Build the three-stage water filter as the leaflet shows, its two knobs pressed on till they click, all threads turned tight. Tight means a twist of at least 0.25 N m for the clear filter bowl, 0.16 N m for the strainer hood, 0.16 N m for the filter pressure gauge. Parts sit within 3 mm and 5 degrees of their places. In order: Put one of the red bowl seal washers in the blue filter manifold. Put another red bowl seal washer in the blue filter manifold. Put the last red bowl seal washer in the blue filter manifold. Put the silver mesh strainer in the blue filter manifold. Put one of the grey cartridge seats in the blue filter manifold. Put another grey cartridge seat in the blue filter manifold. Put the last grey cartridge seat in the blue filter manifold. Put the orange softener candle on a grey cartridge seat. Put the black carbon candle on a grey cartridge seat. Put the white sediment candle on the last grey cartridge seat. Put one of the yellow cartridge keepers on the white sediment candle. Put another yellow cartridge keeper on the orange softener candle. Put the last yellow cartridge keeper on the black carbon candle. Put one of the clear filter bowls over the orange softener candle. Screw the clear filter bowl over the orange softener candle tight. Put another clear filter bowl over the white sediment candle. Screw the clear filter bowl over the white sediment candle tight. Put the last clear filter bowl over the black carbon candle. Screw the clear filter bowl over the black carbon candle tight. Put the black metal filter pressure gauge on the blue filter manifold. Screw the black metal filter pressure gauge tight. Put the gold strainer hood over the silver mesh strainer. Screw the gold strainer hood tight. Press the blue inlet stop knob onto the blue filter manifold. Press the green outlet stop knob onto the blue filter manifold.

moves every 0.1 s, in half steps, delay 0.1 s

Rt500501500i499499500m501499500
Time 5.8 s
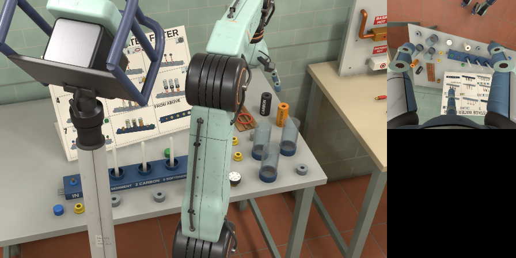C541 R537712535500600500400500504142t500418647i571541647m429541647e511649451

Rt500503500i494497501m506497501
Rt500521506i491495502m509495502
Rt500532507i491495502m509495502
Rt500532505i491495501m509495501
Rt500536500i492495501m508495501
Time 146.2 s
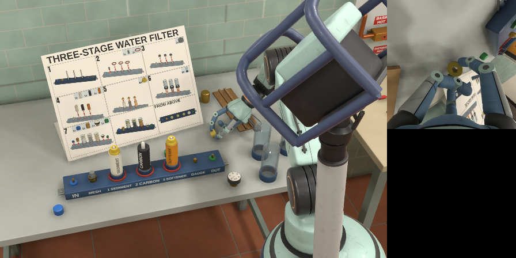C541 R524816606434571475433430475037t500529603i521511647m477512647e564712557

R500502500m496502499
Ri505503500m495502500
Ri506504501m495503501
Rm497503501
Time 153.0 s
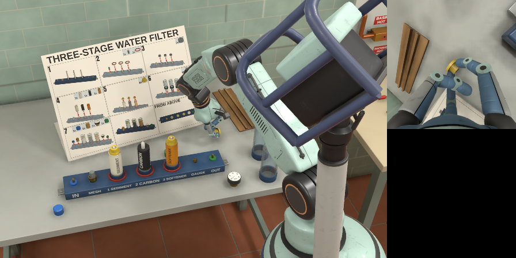C541 R523811605530595511412532466028t500529603i517508646m483508646e533694539

R515500506484500539500
R515500506484500539500
R513502506485500537500
R512504504485500537500
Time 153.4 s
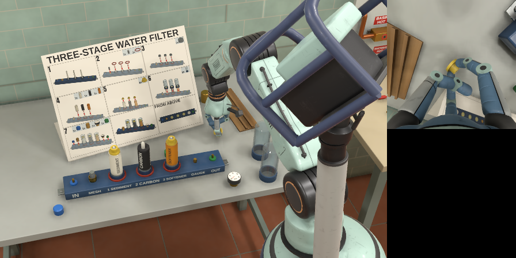C541 R525811606502600501407502464028t500529603i517508646m483508646e543692543

R512506504485500537500
R511506507485500537500
R508506506485500537500
R509508503486500534500
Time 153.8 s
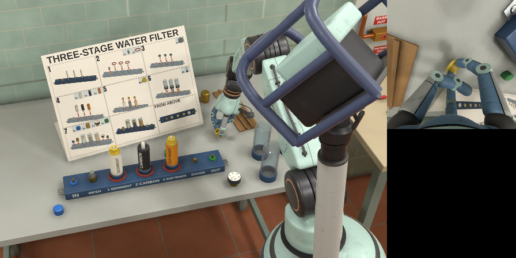C541 R527812607474596490410473466028t500529603i517508646m483508646e553696548

R509508503487500532500
R508508504487500530500
R506508504488500527500
R508508504489502525500
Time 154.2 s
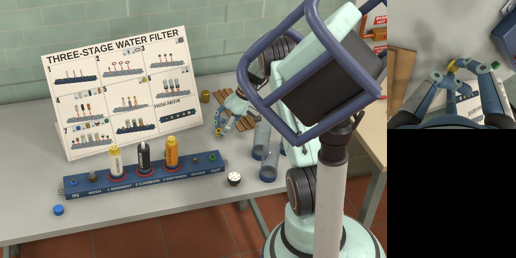C541 R528813608453586481420449469028t500529603i517508646m483508646e560704554

R505508503491502524500
R504508501492500520500
R504508501494500515500
R503504501497500509500
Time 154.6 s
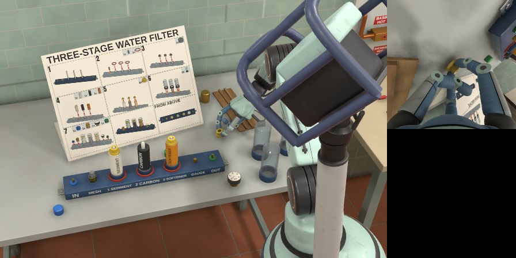C541 R529815608440576477429435473028t500529603i517508646m483508646e565710557

R500502500
hold
hold
hold
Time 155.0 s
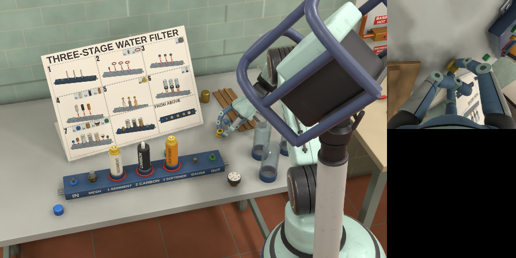C541 R529815608437574476431433473028t500529603i517508646m483508646e566711557

hold
Ri504502499m496502499
hold
hold
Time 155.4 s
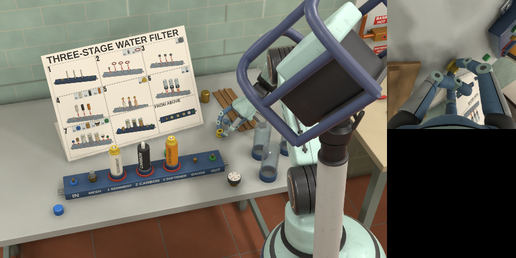C541 R529815608437574476431433473030t500529603i518509646m482509645e566711557

Ri504502500m496502500
Ri505504501m495504501
Ri506504501m494505501
Ri506505501m494505501
